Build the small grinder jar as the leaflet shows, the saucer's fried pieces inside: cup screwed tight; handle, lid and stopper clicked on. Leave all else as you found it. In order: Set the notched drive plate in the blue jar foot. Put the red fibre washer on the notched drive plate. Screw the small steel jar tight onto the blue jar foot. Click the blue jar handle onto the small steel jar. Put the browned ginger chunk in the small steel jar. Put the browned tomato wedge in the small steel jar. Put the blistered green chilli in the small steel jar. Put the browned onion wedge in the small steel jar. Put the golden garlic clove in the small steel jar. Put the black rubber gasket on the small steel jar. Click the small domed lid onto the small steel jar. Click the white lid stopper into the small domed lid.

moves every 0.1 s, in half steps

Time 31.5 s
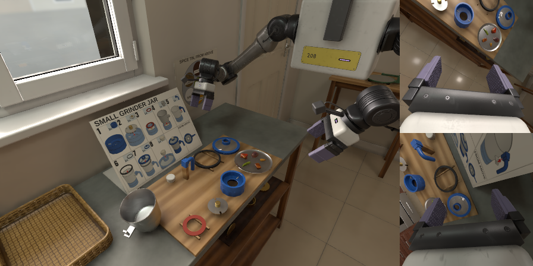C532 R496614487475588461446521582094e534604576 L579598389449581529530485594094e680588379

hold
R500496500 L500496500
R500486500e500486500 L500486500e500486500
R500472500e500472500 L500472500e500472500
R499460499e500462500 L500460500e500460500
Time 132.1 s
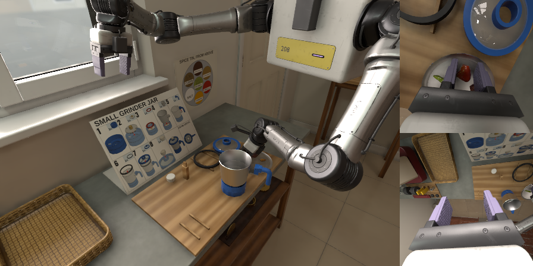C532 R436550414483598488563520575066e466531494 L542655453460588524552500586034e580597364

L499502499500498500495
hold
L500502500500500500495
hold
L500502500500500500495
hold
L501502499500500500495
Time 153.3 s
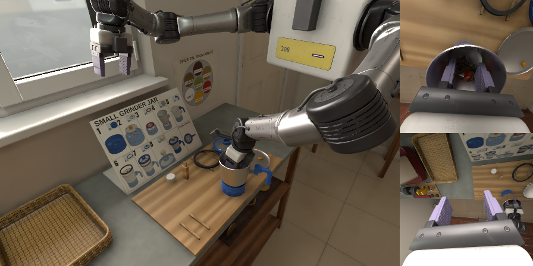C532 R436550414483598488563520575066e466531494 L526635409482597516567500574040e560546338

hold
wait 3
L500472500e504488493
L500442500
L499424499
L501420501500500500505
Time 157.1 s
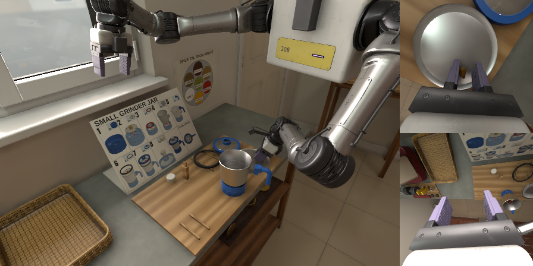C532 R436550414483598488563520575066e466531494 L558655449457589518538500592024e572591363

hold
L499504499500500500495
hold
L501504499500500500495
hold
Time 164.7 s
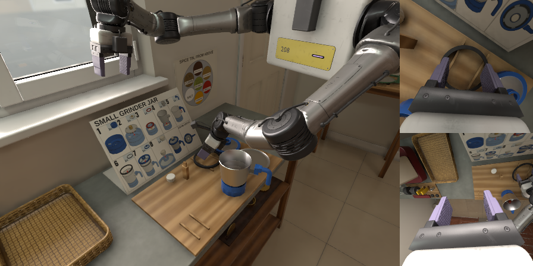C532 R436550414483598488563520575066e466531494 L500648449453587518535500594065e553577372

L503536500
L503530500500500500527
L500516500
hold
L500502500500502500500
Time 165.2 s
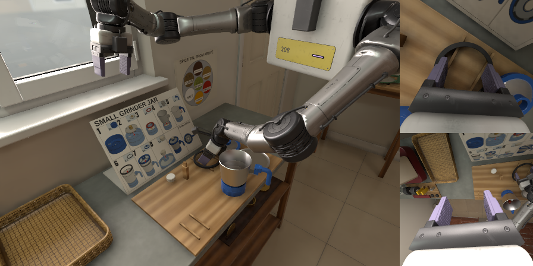C532 R437550414483598488563520575066e466531494 L501654450453587518535500594075e554580374

L500502497
hold
hold
L499502499500502500500
L499502499
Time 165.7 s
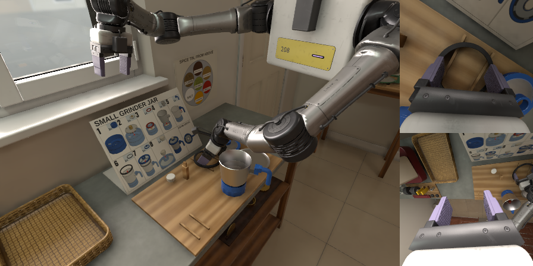C532 R437550414483598488563520575066e466531494 L501654450453587518536500593084e554580374

hold
hold
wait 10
L499474499
L500446497
L500428497
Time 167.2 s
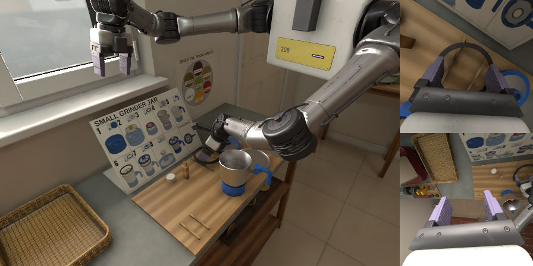C532 R436550414483598488563520575066e466531494 L501647449453587518537500593084e553577372

L504426496e490468475
L507426490500498500500
L509426481500496500500
L515424468500492500500
L523426454500488500500
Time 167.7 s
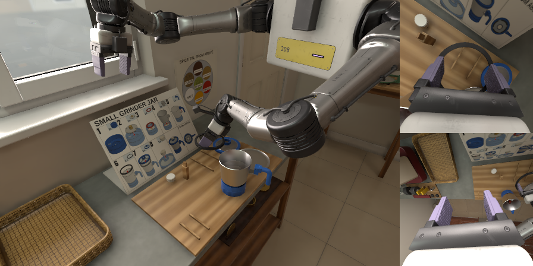C532 R436550414483598488563520575066e466531494 L504626444452586516532500595084e551567362

L532430437500486500500
L536434427500484500500
L537438420499482499500
L538438419500480500500
L541442419500480500500
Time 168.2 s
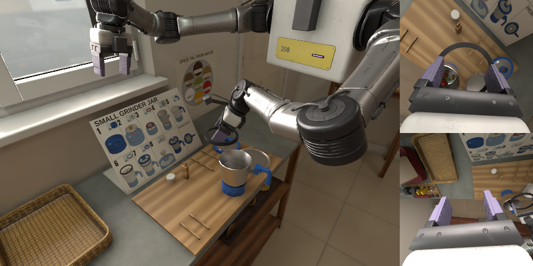C532 R436550414483598488563520575066e466531494 L514608423450586509517500599084e559557344

L541456419500480500500
L533496433501482499500
L523538454501488499500
L513556477499494499500
L505552491
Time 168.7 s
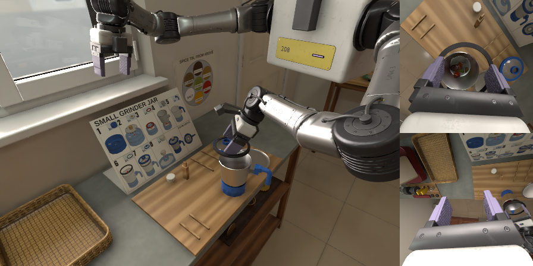C532 R437550414483598488563520575066e466531494 L521613410450587503505500600084e571557333

L501532499500498500500
hold
hold
hold
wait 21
L507510495
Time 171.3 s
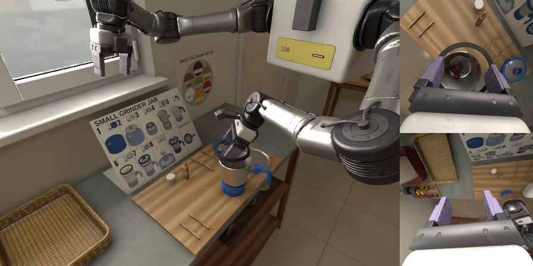C532 R436550414483598488563520575066e466531494 L521615410450587503505500600084e571559334

L515518492
L519524491
L515526492500500497500
L507526495
L501524499
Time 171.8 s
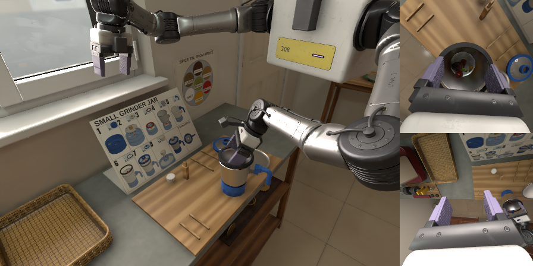C532 R436550414483598488563520575066e466531494 L524621408451587503505500600084e575562333

L500514500
hold
L500506500
hold
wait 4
L501512501
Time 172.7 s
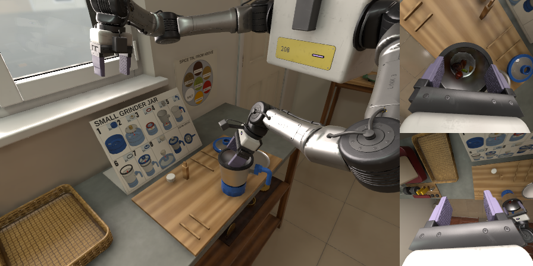C532 R436550414483598488563520575066e466531494 L524622408450587503505499600084e576563333

L501520501
L501528501
L501532501
L503530500
L503526500
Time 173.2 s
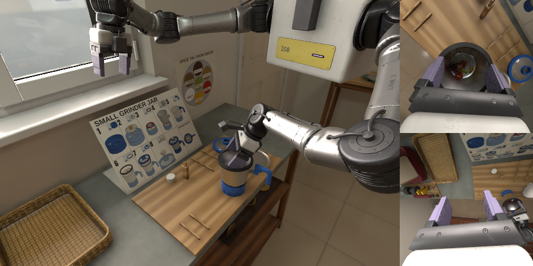C532 R436550414483598488563520575066e466531494 L524624408450587504505498600083e576563333

L503516500
L503506500
L503504500
hold
L503504500
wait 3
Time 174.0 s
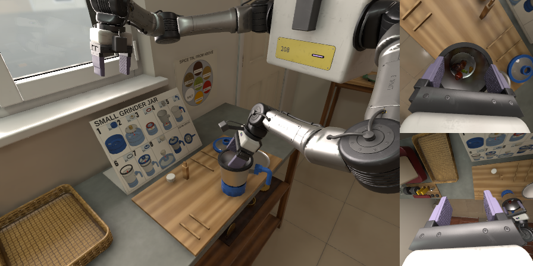C532 R436549414483598488563520575066e466531494 L524624408450587504505498600084e576563333

hold
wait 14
L503498500
L503492500
Le500502500
L497492500
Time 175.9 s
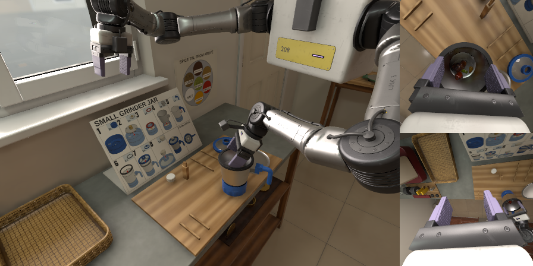C532 R436550414483598488563520575066e466531494 L524623408451587503505499600084e576563333

hold
hold
hold
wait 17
L500504500
L500508500500500500490
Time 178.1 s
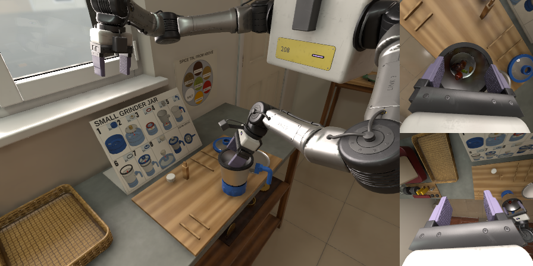C532 R437550414483598488563520575066e466531494 L524623408451587503505500600084e576564333

L500506500500500500490
L503504500500500500490
hold
L501504501
L500504500499500499493
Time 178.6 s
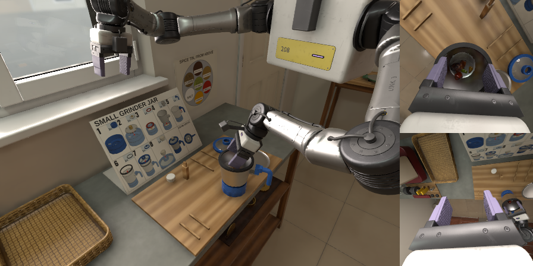C532 R437550414483598488563520575066e466531494 L524624408450587503505499600074e576564333

hold
hold
L500472500
L500444506500500500496
L499436528500508500500
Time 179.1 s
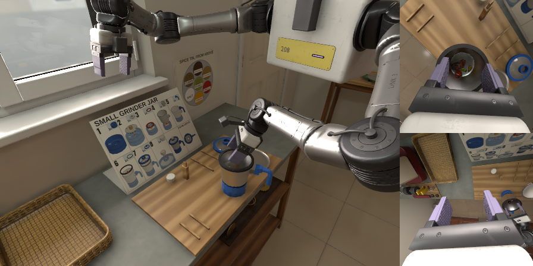C532 R436550414483598488563520575066e466531494 L524618409451587503505499600066e575561332

L499450558500516500500
L499482585500522500500
L499514599500526500500
L500532605500528500500
L500536605500528500500
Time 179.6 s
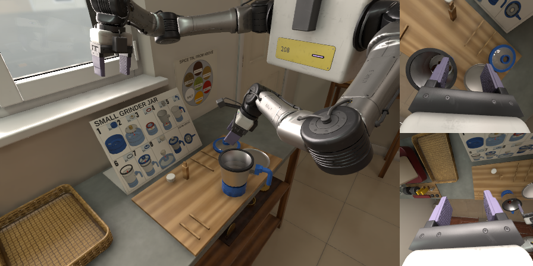C532 R436550414483598488563520575066e466531494 L524615431452587513526500597066e561563346

L499534602500528500500
L499534602500528500500
L499534602500528500500
L501536603500528500500
L501538600500528500500
